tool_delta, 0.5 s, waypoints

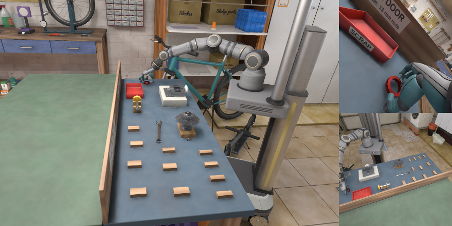R -117 568 1407, 0 100 0, -100 0 -6, 23, tips 13 15 91, 13 64 91, 5 37 56. Base. Camera 1377, 3 48 87, 100 -6 0

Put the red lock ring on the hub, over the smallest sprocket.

R551483410500500483485t500509498i501491498m500501498 B500500500
